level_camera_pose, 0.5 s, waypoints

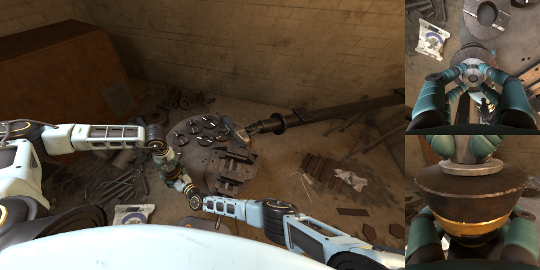R -158 688 264, -67 26 70, 72 0 69, 99, tips 18 -58 132, 19 57 132, -19 47 132, -19 -49 132. L -159 592 262, -1 100 0, 90 1 44, 16, tips 20 17 129, 19 -16 130, -19 -12 130, -19 15 130. Base. Head 9 54. Camera 1472, 0 81 59, 100 0 0
R461672316433526570572500569099t500500500i500500500m500500500r500500500 L460648315499600500590501544016t500500500i500500500m500500500r500500500 B500500500 E500500

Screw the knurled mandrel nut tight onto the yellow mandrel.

R461672316433526570572500569084t501526503i501459499m501453490r501548491 L461648316501600501574500432002t499479490i500536477m500534477r500464477
